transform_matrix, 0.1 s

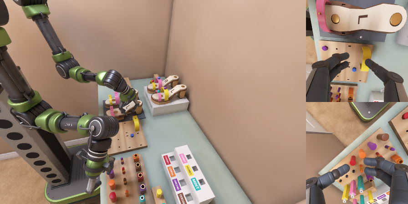R 302 -473 948, 0 1 -100, 58 81 0, 28, tips 0 -24 129, 12 22 130, -12 22 131. L 464 -111 936, -1 1 -100, 100 -1 -1, 36, tips 0 27 145, 12 -26 147, -12 -26 147. Base. Camera 389 -747 1539, 25 72 -64, 96 -29 5
right matrix: -0.812 0.584 -0.003 0.302 0.584 0.812 0.005 -0.473 0.006 0.002 -1.000 0.948; gripper: 0.028; thumb: 0.000 -0.024 0.129; index: 0.012 0.022 0.130; middle: -0.012 0.022 0.131
left matrix: 0.010 1.000 -0.008 0.464 1.000 -0.010 0.009 -0.111 0.009 -0.008 -1.000 0.936; gripper: 0.036; thumb: 0.000 0.027 0.145; index: 0.012 -0.026 0.147; middle: -0.012 -0.026 0.147
base: 0.000 0.000 0.000

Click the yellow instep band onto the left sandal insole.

right matrix: -0.812 0.584 -0.003 0.303 0.584 0.812 0.006 -0.474 0.006 0.003 -1.000 0.948
left matrix: 0.001 1.000 -0.003 0.494 1.000 -0.001 -0.001 -0.140 -0.001 -0.003 -1.000 0.929; gripper: 0.038; thumb: 0.000 0.028 0.145; index: 0.012 -0.027 0.147
